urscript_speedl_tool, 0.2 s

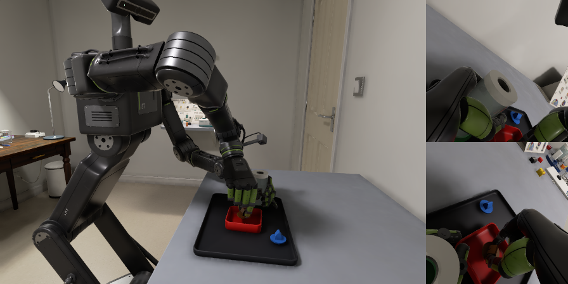R 84 302 577, -1 100 0, 28 0 -96, 8, tips 15 30 124, 15 62 126, 7 45 63, -10 42 56, -22 42 51. L 143 283 624, -3 15 -99, -100 0 3, 2, tips 13 -30 121, 18 -48 123, 4 -46 121, -13 -48 121, -28 -85 110. Base. Camera 345, 0 20 98, 100 0 0

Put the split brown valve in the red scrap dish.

speedl(in_tool([0.000, -0.002, 0.055, 0.00, 0.00, 0.00]), a=5) # right
rq_move(255) # right
set_thumb([0.000, 0.000, 0.000]) # right
set_index([0.000, 0.000, 0.000]) # right
set_middle([0.000, 0.000, 0.000]) # right
set_ring([0.000, 0.000, 0.000]) # right
set_little([0.000, 0.000, 0.000]) # right
speedl(in_tool([0.000, 0.000, 0.000, 0.00, 0.00, 0.00]), a=5) # left
rq_move(255) # left
set_thumb([0.000, 0.000, 0.000]) # left
set_index([0.000, 0.000, 0.000]) # left
set_middle([0.000, 0.000, 0.000]) # left
set_ring([0.000, 0.000, 0.000]) # left
set_little([0.000, 0.000, 0.000]) # left
set_base([0.000, 0.000, 0.00])
